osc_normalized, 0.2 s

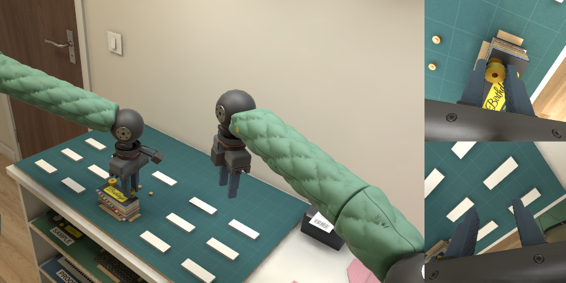R 704 184 1014, 0 0 -100, -29 -96 0, 42. L 584 446 891, 1 0 -100, -94 -33 -1, 23. Camera 144 -369 1606, 58 64 -51, 77 -64 6

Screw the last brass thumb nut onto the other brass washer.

[-0.001, 0.001, 0.000, 0.000, 0.000, 0.000, 0.24, -0.001, 0.001, 0.000, 0.000, 0.000, 0.000, 0.67]
